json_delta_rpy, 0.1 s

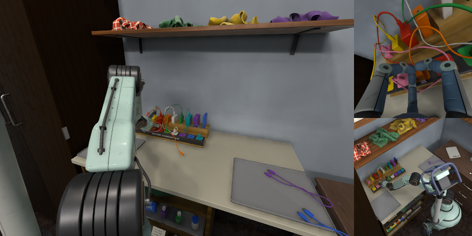R 694 344 75, 85 12 -51, -40 -48 -78, 3, tips 0 -2 132, 13 5 132, -11 5 132. Base. Camera -150 -185 551, 85 35 -40, 38 -93 0

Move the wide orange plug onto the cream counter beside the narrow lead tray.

{"arm": {"position": {"x": -0.3, "y": 0.1, "z": -1.1}, "rotation": {"roll": 0.4, "pitch": 1.6, "yaw": 0.7}, "grip": 0.00}}
